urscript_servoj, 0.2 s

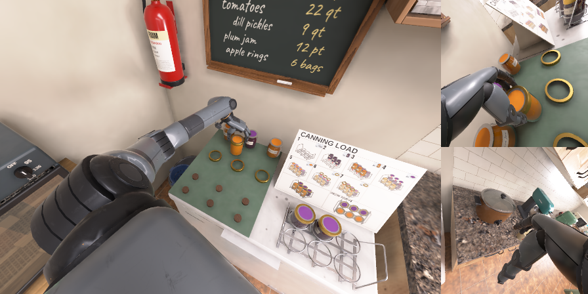R joints 75 134 -76 115 -90 57 -140, 432 -498 442, 2 -1 -100, 82 -57 2, 96, tips 17 -13 122, 29 106 123, 6 107 125, -18 107 121. L joints 30 45 -19 65 78 -65 -53, 631 376 113, -1 1 -100, -65 76 2, 65, tips 17 -6 123, 27 -87 125, 6 -88 124, -14 -43 56. Torso joints 838. Base. Camera 113 52 740, 50 43 -75, 65 -76 0
servoj([1.3103, 2.3429, -1.3281, 2.0048, -1.5738, 0.9956, -2.4371]) # right
rq_move(0) # right
set_thumb([0.017, -0.013, 0.122]) # right
set_index([0.029, 0.106, 0.123]) # right
set_middle([0.006, 0.107, 0.125]) # right
set_ring([-0.018, 0.107, 0.121]) # right
servoj([0.5213, 0.7899, -0.3328, 1.1412, 1.3683, -1.1272, -0.9293]) # left
rq_move(83) # left
set_thumb([0.017, -0.006, 0.123]) # left
set_index([0.027, -0.087, 0.125]) # left
set_middle([0.006, -0.088, 0.124]) # left
set_ring([-0.014, -0.043, 0.056]) # left
set_torso([0.838])
set_base([0.000, 0.000, 0.0000])

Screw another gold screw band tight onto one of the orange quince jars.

servoj([1.3094, 2.3420, -1.3309, 2.0029, -1.5744, 0.9924, -2.4378]) # right
servoj([0.3876, 0.8104, -0.3347, 1.3548, 1.1208, -0.9641, -0.4322]) # left
rq_move(122) # left
set_thumb([0.020, -0.041, 0.118]) # left
set_index([0.026, -0.070, 0.124]) # left
set_middle([0.006, -0.071, 0.121]) # left
set_base([0.000, 0.000, -0.0002])
